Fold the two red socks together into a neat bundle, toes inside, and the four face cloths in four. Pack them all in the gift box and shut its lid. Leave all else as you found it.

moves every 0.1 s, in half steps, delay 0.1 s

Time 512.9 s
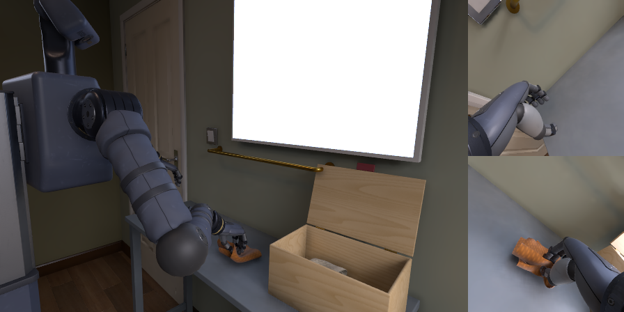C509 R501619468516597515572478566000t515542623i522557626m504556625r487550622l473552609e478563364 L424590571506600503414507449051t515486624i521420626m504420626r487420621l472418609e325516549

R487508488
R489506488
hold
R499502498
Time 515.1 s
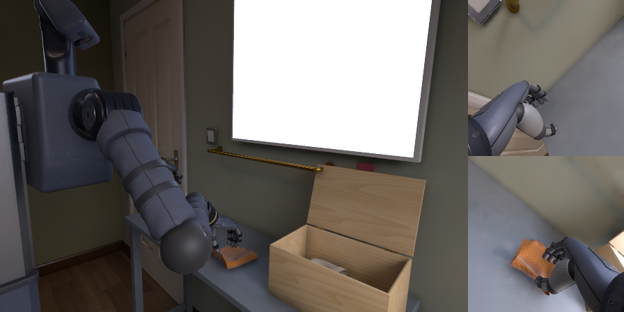C509 R493613465509599508573488567040t515519625i521574625m504575625r487575622l472577610e480562364 L424590571506600503414507449051t515486624i521420626m504420626r487420621l472418609e325516549

R491492510497500503500
R493492510
R493496508497500503500
R491498510
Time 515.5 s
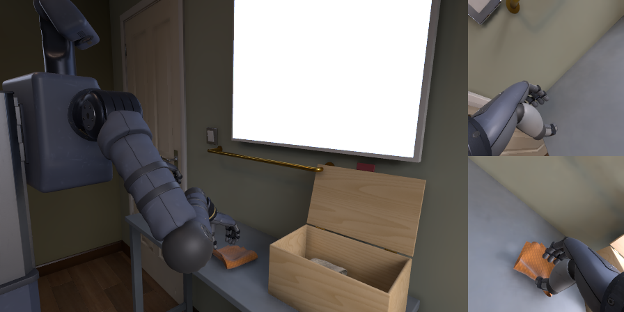C509 R491611467507600506573491567041t515519625i521575625m504575625r487575622l472577610e480563366 L424590571506600503414507449051t515486624i521420626m504420626r487420621l472418609e325516549

R491498510497500503500
R491498510
R491498510497500503500
R488498511
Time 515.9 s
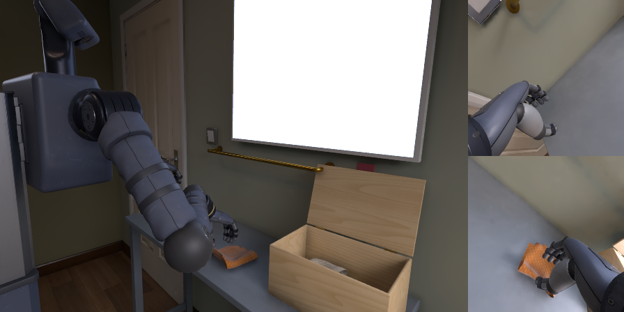C509 R489611469505600504574494567041t515519625i521575625m504575625r487575622l472577610e480565370 L424590571506600503414507449051t515486624i521420626m504420626r487420621l472418609e325516549

R488500511497500503500
R494500507
hold
hold
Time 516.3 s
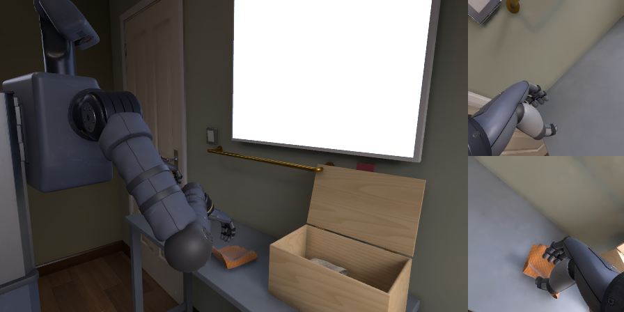C509 R487611471502600502574497568041t515519625i521575625m504575625r487575622l472577610e479567373 L424590571506600503414507449051t515486624i521420626m504420626r487420621l472418609e325516549

R498506499
R498512501m500501500r500501500l500501500
R495518503
R493520504t500499500i500501500
